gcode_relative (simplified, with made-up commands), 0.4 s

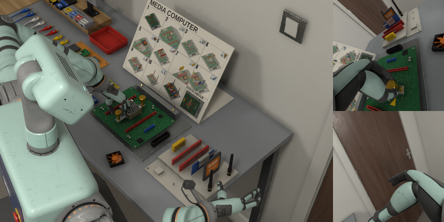R 440 -177 256, 72 60 -34, 67 -74 11, 81, tips 13 -10 103, 18 89 104, 3 90 105. L 349 385 64, 0 1 -100, -82 58 1, 16, tips 12 -24 104, 18 -53 106, 3 -53 105. Base. Camera -85 -733 1306, 34 61 -72, 88 -48 1

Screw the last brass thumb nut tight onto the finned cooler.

T1 G91 G1 X-0.6 Y0.1 Z0.3
T2 G91 G1 X-0.1 Y0.3 Z0.8 A-0.1 B0.2 C-35.1 S1.4
